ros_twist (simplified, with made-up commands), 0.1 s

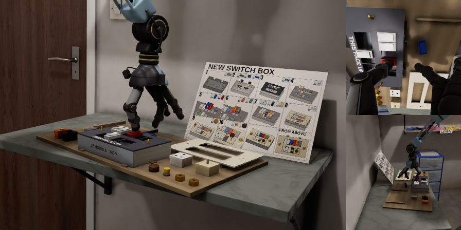R 686 -320 96, -2 0 -100, 97 -24 -2, 58, tips 0 -41 176, 30 124 157, 0 40 178, -30 125 157. Camera -355 -970 374, 86 46 -20, 48 -88 4

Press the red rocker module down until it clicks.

twist: {linear: {x: 0.035, y: 0.018, z: 0.107}, angular: {x: 0.00, y: -0.02, z: -0.74}}
gripper: {position: 0.076}
thumb: {thumb_x: 0.000, thumb_y: -0.018, thumb_z: -0.003}
index: {index_x: 0.000, index_y: 0.000, index_z: 0.000}
middle: {middle_x: 0.000, middle_y: 0.000, middle_z: 0.000}
ring: {ring_x: 0.000, ring_y: 0.000, ring_z: 0.000}
